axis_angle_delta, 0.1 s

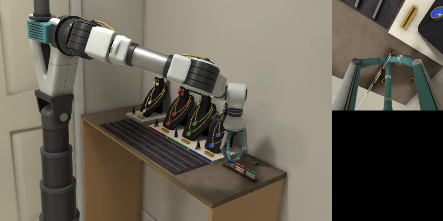R 545 -443 29, 0 0 -100, 99 -12 0, 0, tips 0 -6 200, 5 4 199, -5 4 199. Base. Camera -651 -1277 722, 66 68 -32, 72 -69 4

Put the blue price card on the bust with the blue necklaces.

position: 0.0 0.0 0.0; gripper: 1.0; thumb: 0.0 1.6 -0.6; index: -1.4 -1.1 -0.6; middle: 1.5 -1.1 -0.7
